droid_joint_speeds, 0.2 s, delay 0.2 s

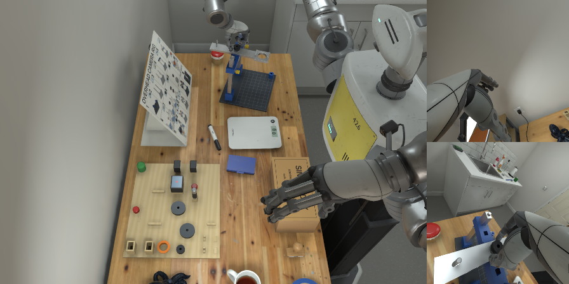R joints 79 110 -112 95 -87 92 -23, 285 -657 239, 0 2 -100, -95 -32 -1, 20, tips 14 25 134, 16 76 135, 7 47 79, -11 43 71. L joints 63 108 3 132 -86 86 -123, 385 287 659, 49 3 -87, -87 -1 -49, 104, tips 9 10 133, 25 -112 135, 6 -113 135, -11 -113 131. Torso joints 922. Base. Camera 571 541 1229, -9 -58 -81, -99 16 0

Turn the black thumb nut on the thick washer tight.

[0.08, 0.44, 0.04, 0.68, -1.00, -0.51, -1.22, 0.81, 0.000, 0.000, 0.000, 0.000, 0.000, 0.000, 0.000, 0.000, 0.000, 0.000, 0.000, 0.000, -0.11, -0.13, 0.17, 0.01, -0.06, 0.13, 0.01, 0.00, 0.000, 0.000, 0.000, 0.000, 0.000, 0.000, 0.000, 0.000, 0.000, 0.000, 0.000, 0.000, 0.006, 0.000, 0.000, 0.00]
